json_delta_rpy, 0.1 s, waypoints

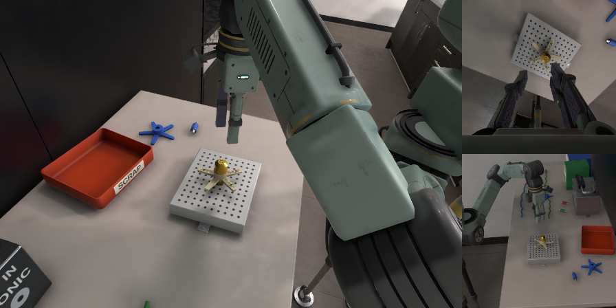R 568 -41 210, 0 -1 -100, 22 -98 1, 40. Base. Camera 583 367 511, -4 -74 -67, -100 -3 9

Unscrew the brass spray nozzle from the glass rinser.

{"arm": {"position": {"x": 5.4, "y": -7.5, "z": -30.9}, "rotation": {"roll": 0.5, "pitch": -0.1, "yaw": -28.5}}, "base": {"forward": 0.0, "left": -0.1, "turn_left": 0.0}}
